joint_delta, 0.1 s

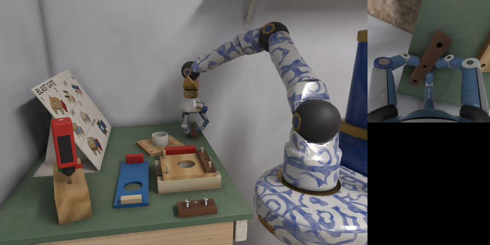R joints -70 -50 -127 90 -43 63 -26, 182 -497 848, 0 1 -100, 94 -35 0, 31, tips 0 -27 133, 18 12 132, -18 12 132. Torso joints 463. Base. Camera 639 493 1248, -37 -87 -31, -92 40 -1

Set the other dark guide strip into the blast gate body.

R506522516507514515503485t500504498i499495498m501496499
